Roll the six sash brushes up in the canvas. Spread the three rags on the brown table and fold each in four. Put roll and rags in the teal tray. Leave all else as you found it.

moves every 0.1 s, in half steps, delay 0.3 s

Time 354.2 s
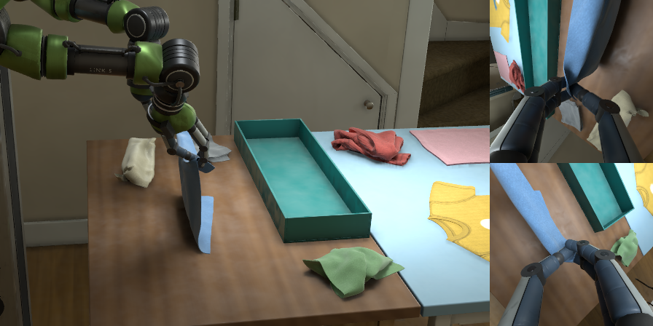C524 R480653601543584534590462479000t500494646i512499646m488503647e390584563 L466654656556582511420557480000t500505646i512494648m488495646e375585695

R527476503495464482500 L531468506500498496500
R527476503495464482500 L531468506
R527478503496464481500 L531468506501498497500
R527478503496466481500 L531468506501498497500
R527478503496466481500 L531470506500498496500
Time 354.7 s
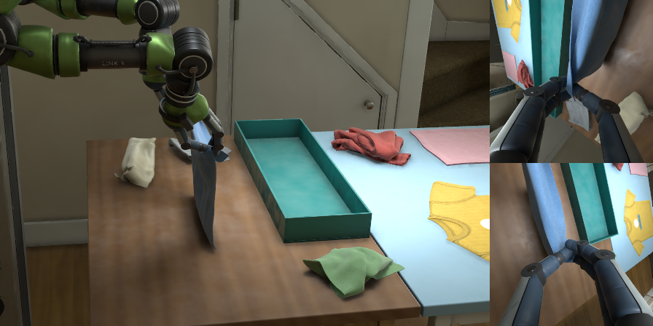C524 R487647602543579543586450505000t500494646i512499646m488503647e394586564 L473647657558581511422559479000t500505646i512494648m488495646e377586691

R529478502495466482500 L532470507
R529478502495464482500 L532472507500498496500
R529480502494464481500 L533472506
R531480501494466481500 L533474506500498496500
R531482501495466480500 L534474508
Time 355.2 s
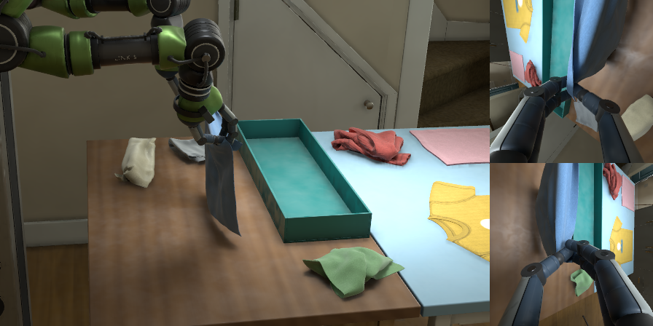C524 R493642603541575552574439529000t500494646i512499646m488503647e399587566 L480640658559580512423560478000t500505646i512494648m488495646e381588687

R532482500496466481500 L534474508500498496500
R533484502496466481500 L536476507
R535484501494466481500 L536478507501500497500
R536486503494466481500 L537482509501500497500
R532490500495472482500 L532486507
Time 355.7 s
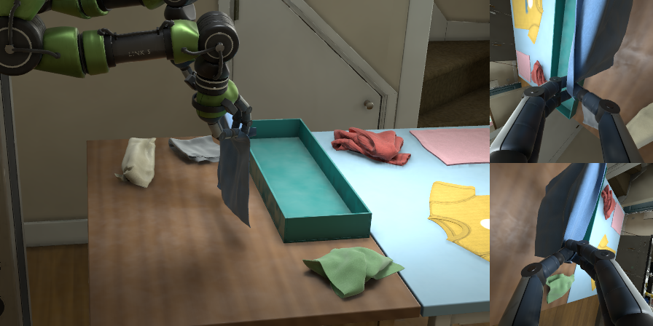C524 R500638603536571560554431549000t500494646i512499646m488503647e405589567 L488634660561578512425562477000t500505646i512494648m488496646e387589684

R525492500497478486500 L525492507501498497500
R513496499 L514494504
hold
hold
hold
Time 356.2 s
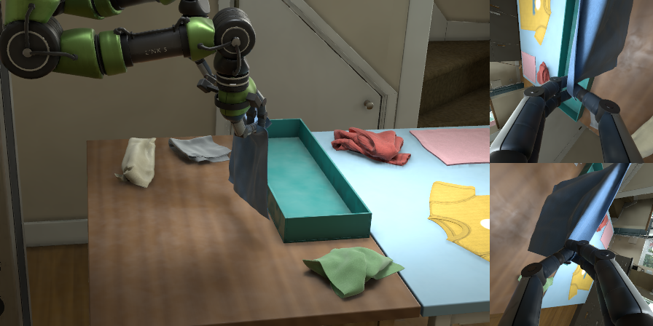C524 R507636604531569566532427561000t500494645i512499646m488503648e410590568 L496631661563577512426564477000t500505646i512494648m488495646e392590682

hold
hold
hold
hold
hold
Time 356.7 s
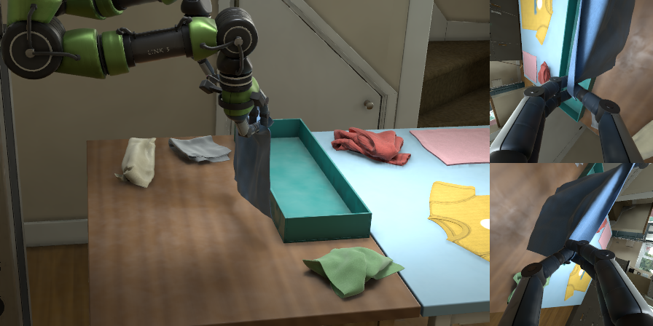C524 R508636604531569566531427561000t500494645i512499646m488503648e410590568 L496631662563577513427564477000t500505646i512494648m488495646e392590682

hold
hold
hold
hold
hold
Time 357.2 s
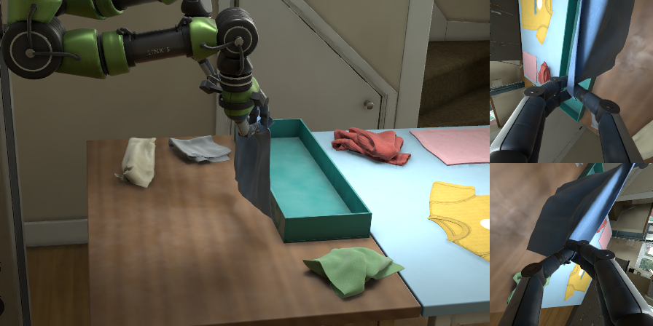C524 R508636604531569566531427561000t500494645i512499646m488503648e410590568 L496631662563577513427564477000t500505646i512494648m488495646e392590682

hold
hold
hold
hold
hold
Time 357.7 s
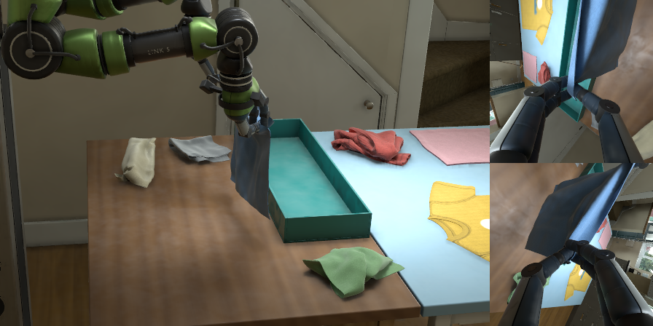C524 R508636604531569566531427561000t500494645i512499646m488503648e410590568 L496631662563577513427564477000t500505646i512494648m488495646e392590682

hold
hold
hold
hold
hold
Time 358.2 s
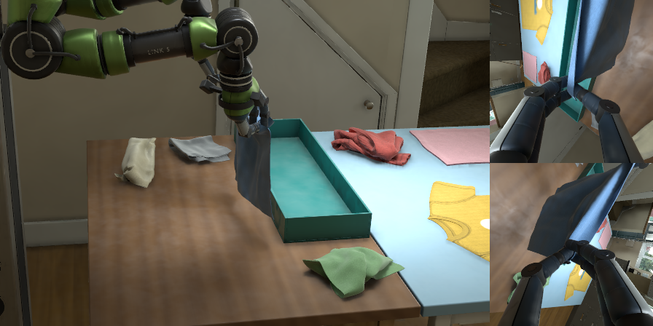C524 R508636604531569566531427561000t500494645i512499646m488503648e410590568 L496631662563577513427564477000t500505646i512494648m488495646e392590682

hold
R492498498499506503500 L490500499
R486500496501514506500 L485500497497498499500
R477500497501524511500 L475498496
R472500495502532515500 L469498494496496500500
